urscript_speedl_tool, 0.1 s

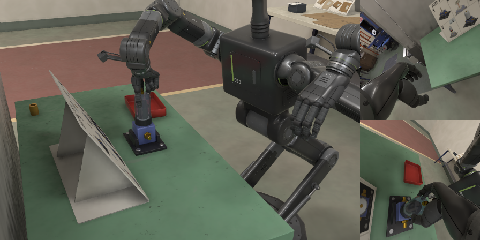R -125 491 1114, 0 100 0, 15 0 99, 48, tips 15 15 124, 24 77 125, 6 77 125, -10 40 63, -21 39 58. L 297 411 767, 0 100 0, 82 0 57, 52, tips 15 -13 124, 21 -80 125, 4 -80 125, -12 -81 122, -28 -83 109. Base. Camera 652, 0 45 89, 100 0 0

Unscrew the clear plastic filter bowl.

speedl(in_tool([-0.005, 0.007, 0.001, -0.01, 0.01, -2.03]), a=5) # right
rq_move(169) # right
set_thumb([-0.007, -0.003, 0.009]) # right
set_index([-0.001, -0.021, 0.000]) # right
set_middle([-0.003, -0.021, -0.001]) # right
set_ring([0.000, 0.000, 0.000]) # right
set_little([0.000, 0.000, 0.000]) # right
speedl(in_tool([0.000, 0.000, 0.000, 0.00, 0.00, 0.00]), a=5) # left
rq_move(116) # left
set_thumb([0.000, 0.000, 0.000]) # left
set_index([0.000, 0.000, 0.000]) # left
set_middle([0.000, 0.000, 0.000]) # left
set_ring([0.000, 0.000, 0.000]) # left
set_little([0.000, 0.000, 0.000]) # left
set_base([0.000, 0.000, 0.00])
